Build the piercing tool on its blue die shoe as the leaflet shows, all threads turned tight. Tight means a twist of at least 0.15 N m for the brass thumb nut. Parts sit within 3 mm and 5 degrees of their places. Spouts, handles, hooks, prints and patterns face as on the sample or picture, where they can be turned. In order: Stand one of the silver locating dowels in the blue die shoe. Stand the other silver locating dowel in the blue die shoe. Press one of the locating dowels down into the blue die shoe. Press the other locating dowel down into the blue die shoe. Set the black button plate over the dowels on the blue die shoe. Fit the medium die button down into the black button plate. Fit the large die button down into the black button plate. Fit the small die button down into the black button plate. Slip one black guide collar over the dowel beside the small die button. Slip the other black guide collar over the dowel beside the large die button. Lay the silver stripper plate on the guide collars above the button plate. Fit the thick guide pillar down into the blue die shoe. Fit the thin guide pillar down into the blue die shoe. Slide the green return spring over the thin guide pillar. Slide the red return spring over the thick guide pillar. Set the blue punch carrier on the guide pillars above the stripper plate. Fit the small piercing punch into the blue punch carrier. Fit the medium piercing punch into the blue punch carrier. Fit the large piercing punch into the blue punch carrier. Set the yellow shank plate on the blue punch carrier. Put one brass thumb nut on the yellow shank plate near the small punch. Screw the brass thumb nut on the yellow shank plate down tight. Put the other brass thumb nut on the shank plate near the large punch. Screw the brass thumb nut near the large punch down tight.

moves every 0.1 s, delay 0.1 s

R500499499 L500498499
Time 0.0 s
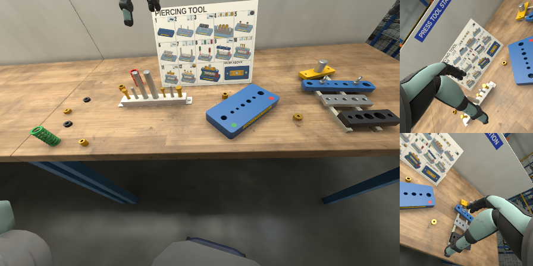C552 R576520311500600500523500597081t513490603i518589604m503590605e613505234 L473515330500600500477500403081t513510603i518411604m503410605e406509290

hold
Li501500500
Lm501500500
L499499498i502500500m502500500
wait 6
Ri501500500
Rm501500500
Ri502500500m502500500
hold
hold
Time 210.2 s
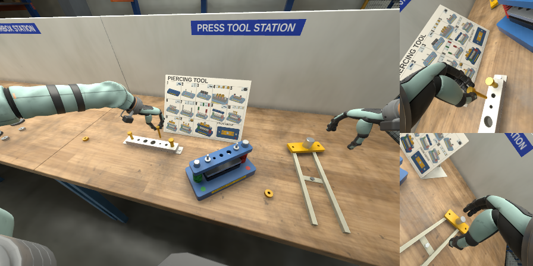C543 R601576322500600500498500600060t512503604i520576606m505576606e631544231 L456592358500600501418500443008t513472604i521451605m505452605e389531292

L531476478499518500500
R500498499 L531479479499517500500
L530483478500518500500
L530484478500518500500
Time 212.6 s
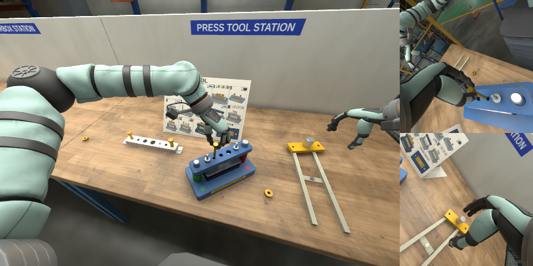C543 R601576322500600500498500600060t512503604i520576606m505576606e630545231 L509582322499600501411499546008t514473604i520451606m505452605e421532313

hold
L499499499
hold
hold
L498501500497500500500
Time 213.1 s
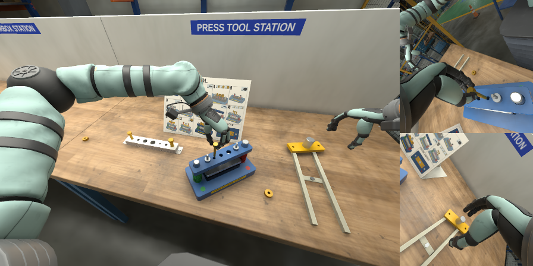C543 R601576321500600500498500600060t512503604i520576606m505576606e631545231 L509582322499600501411499546008t514473604i520451606m505452605e421532313

L498504500495500499500
L498505500
L498505500499500500500
L499504499
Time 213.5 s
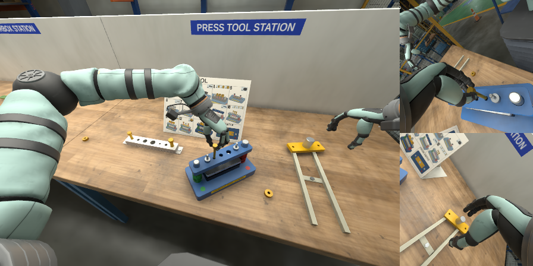C543 R601576321500600500498500600060t512503604i520576606m505576606e631545231 L509584322500600496411502545008t514473604i520451606m505452605e421534314

L499504498
hold
Lt500489496i498507497m500504498
L499501500
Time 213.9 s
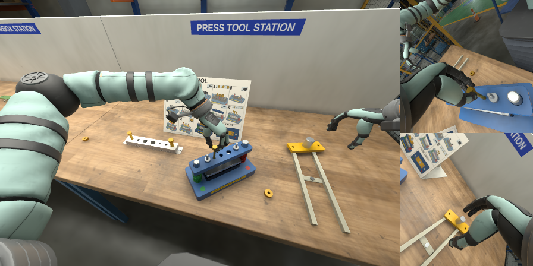C543 R601576322500600500498500600060t512503604i520576606m505576606e631545231 L509586322500600496411502546008t514473604i520452606m505452605e421535314

hold
Lt501486496i498508497m500505498
L499503499t502479492i498511495m499509496
L498506499t502478491i498512495
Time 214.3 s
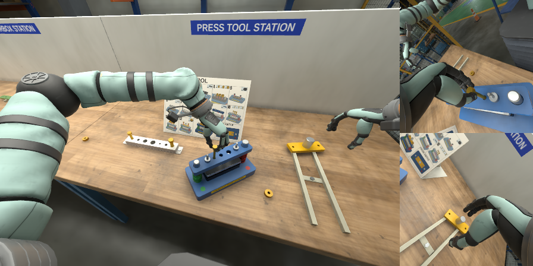C543 R601576322500600500498500600060t512503604i520576606m505576606e631545231 L509586322500600496411502546008t513473604i520452605m505452604e421535314

L498511499t502478491m499510496
L498517499
L499521499
L499523499e503511503
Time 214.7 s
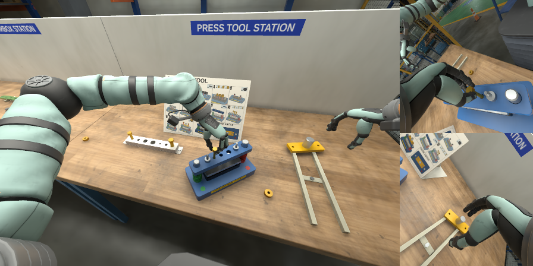C543 R601576322500600500498500600060t512503604i520576606m505576606e631545231 L509591323500600496411502546006t513471604i521452605m505452605e421539315

L499521499e502509502
L499517499
L498510499
hold
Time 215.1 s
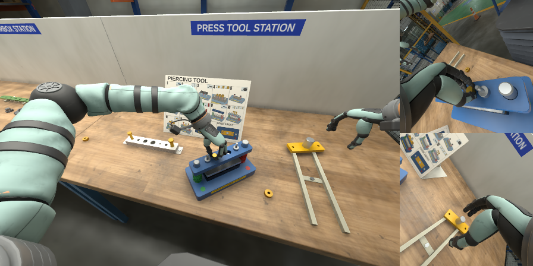C543 R601577322500600500498500600060t512503604i520576606m505576606e631545231 L509597323500600496411502546006t513471604i521452605m505453605e422541315

L499503499
hold
Lt501484494i497509496m500507497
L499501499t500494498i499503499m500502499
L499499499t500501500i500499500m500499500
L499498499t500501500m500499500
L499496499t500502500i500498500m500498500
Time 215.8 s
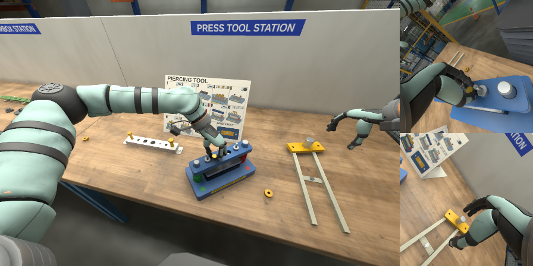C543 R601577322500600500498500600060t512503604i520576606m505576606e631545231 L509598322500600496411502546010t513473604i521451605m505451605e421541315

L498489498502500500500t500502500i500498500m500498500
L498484497504500500500t500495499i498503499m500502499
L499489498503500500500t501481494i497511497m500510496
Lt503469486i496517493m500515492
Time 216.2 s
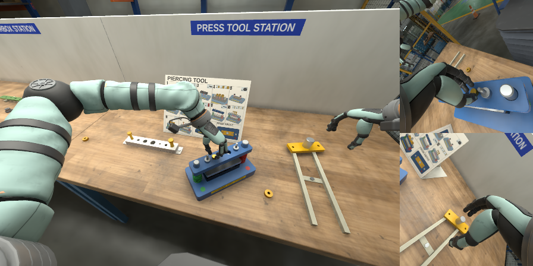C543 R601577322500600500498500600060t512503604i520576606m505576606e631545231 L509593322500600500411500546004t513469603i520453604m505453604e420538315

Lt499503502i500499501m501499502
L499500500t499507504m500495503
Lt501495499i500504499m498502500
L499500498t500503502i501499501m499498501
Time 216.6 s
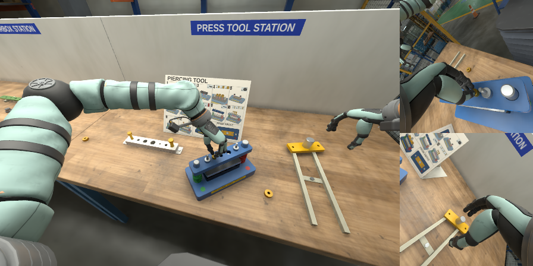C543 R601577322500600500498500600060t512503604i520576606m505576606e631545231 L509594322500600499411500546000t513467604i519453605m506454604e421538314

L499503498t500502501m500499501
L499507499i501498501
L499508499
L498510499
